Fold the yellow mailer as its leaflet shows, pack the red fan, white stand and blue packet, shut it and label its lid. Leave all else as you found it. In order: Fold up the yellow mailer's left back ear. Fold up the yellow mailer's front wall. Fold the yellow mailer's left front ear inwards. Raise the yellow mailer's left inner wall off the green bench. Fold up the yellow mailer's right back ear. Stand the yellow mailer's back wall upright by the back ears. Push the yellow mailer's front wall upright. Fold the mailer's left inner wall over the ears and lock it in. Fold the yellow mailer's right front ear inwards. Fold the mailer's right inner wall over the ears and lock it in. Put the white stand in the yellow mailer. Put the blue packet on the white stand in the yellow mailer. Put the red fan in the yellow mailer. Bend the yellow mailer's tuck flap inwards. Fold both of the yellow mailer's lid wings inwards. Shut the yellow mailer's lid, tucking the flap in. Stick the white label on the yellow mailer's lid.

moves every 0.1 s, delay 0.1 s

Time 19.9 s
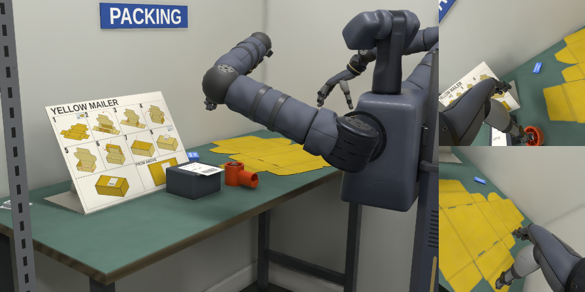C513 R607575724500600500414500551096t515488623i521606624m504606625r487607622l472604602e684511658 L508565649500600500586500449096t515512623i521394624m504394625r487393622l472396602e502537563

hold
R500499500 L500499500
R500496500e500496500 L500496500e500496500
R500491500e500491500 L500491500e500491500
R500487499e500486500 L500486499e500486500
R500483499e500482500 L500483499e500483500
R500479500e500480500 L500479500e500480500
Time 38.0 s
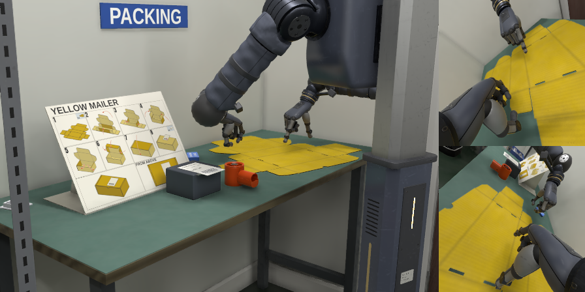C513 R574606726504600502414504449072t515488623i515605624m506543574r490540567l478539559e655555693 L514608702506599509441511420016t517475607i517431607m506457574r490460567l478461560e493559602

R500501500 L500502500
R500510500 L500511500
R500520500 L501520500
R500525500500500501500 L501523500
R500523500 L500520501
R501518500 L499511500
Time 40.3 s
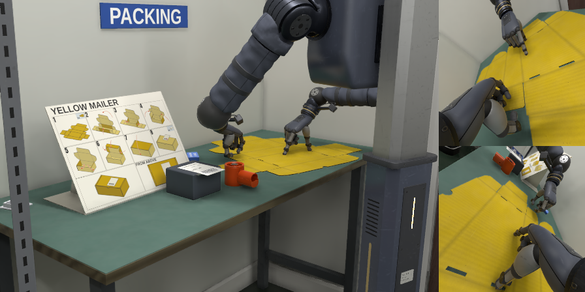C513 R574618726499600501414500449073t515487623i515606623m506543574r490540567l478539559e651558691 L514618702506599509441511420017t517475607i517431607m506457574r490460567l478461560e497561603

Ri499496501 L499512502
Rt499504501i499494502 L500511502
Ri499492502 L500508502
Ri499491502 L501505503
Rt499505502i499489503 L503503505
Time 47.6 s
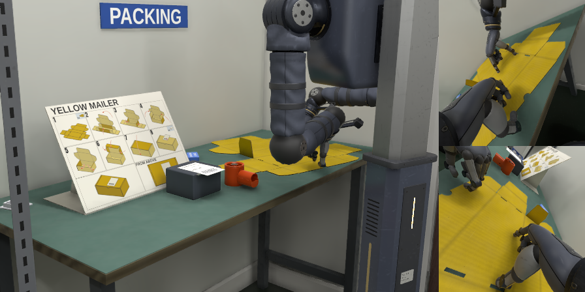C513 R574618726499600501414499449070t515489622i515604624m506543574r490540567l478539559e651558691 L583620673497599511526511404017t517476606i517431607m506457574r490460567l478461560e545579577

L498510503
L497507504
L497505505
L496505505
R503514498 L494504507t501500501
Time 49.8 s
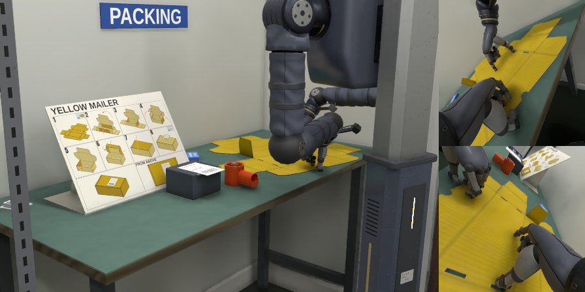C513 R574618726499600502414500449070t516489623i515604624m506543574r490540567l478539559e652558690 L581622675497599511526511404014t516473604i517431607m506457574r490460567l478461560e544579579

Rt504502500 L492501510t501503502
L495499506
L497495503t500501502
Ri504487504 L498489503
Rt502503501 L497483505
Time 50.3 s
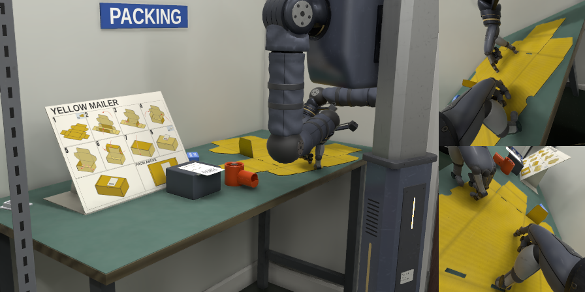C513 R574618726499600502414500449070t516489622i515604624m506543574r490540567l478539559e652558690 L579619677497599510526511404017t518476607i517431607m506457574r490460567l478461560e543579580

L495479507t500499499
L493479510
Rt503503500 L492481513
R503514498 L488483513
R502514500 L483486512e490500511
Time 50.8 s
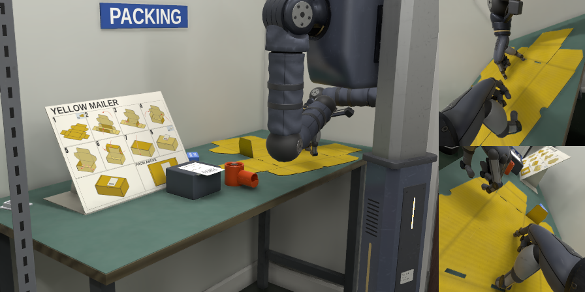C513 R574618726499600501414500450070t517489622i516604624m506543574r490540567l478539559e652558690 L575608682497599511526511404017t518475606i517431607m506457574r490460567l478461560e543579585

Ri503487503 L479489512e486499511
L476491513
L476494514
Rt500503501i501487503 L476497515
L475501516
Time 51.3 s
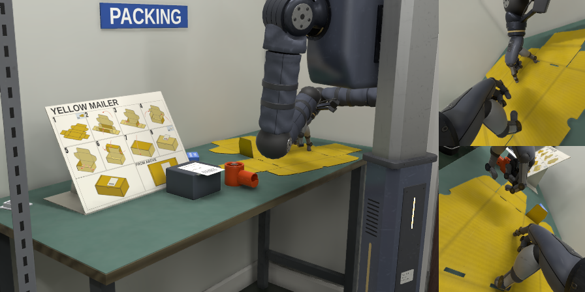C513 R574618726499600501414499449070t518489622i517604624m506543574r490540567l478539559e651558691 L563603688497599511526511404017t518475606i517431607m506457574r490460567l478461560e535578590

Ri500487503 L475504516
L478508517
Rt500503501 L482512518
L486516518
L489517516
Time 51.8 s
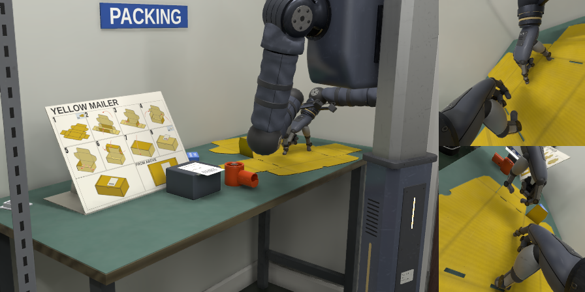C513 R574618726499600501414499449070t517489622i516604624m506543574r490540567l478539559e651558691 L553608697497599510526511404017t518475606i517431607m506457574r490460567l478461560e530577595

Rt499503500 L497507506
Ri500487503 L505493493
L511487482
R502514499i500487503 L514487476e503503483
L513491473e502503480
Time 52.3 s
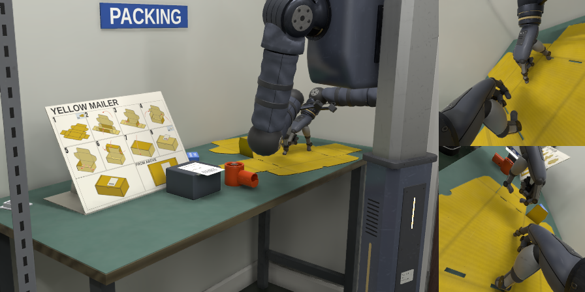C513 R574618726499600501414499449070t517489622i516604624m506543574r490540567l478539559e651558691 L556605692497599511526511404017t518475606i517431607m506457574r490460567l478461560e531578591

L509496473e501502478
Rt499503501i500487503 L503494474e498501478
L498488474
L495486478
L494488485
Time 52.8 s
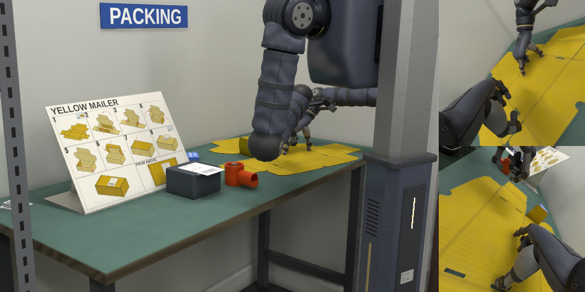C513 R574618726499600501414499449070t517488622i515603624m506543574r490540567l478539559e651558691 L558599677497599511526512404017t518475606i517431607m506457574r490460567l478461560e530578579

L495492493
hold
hold
Rt498503501
Rt498503500
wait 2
L498502504
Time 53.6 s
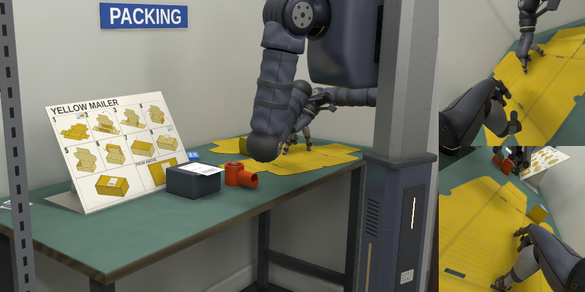C513 R574618726499600501414499449070t516488622i515604624m506543574r490540567l478539559e651558691 L557597674497599511526511404017t518475606i517431607m506457574r490460567l478461560e529578578

Rt498504501
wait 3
Ri500488503
hold
hold
Rt498503500
hold
hold
Rt497503501
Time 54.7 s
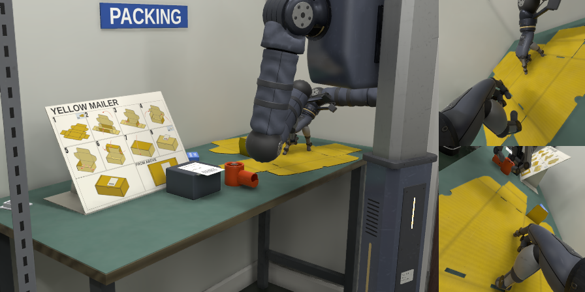C513 R574618726499600501414499449070t516488622i515603624m506543574r490540567l478539559e651558691 L557597675497599511526511404017t518475606i517431607m506457574r490460567l478461560e529578578

hold
hold
hold
hold
Rt498504500
hold
hold
Rt497505501
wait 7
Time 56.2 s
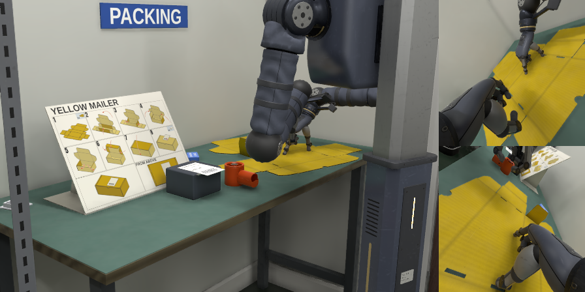C513 R574618726499600501414499449070t515489622i515604624m506543574r490540567l478539559e651558691 L557597675497599511526511404017t518475606i517431607m506457574r490460567l478461560e529578578

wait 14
L512507501
L526513500
Ri501488503 L538517498
L544521498
L543527498e525501500
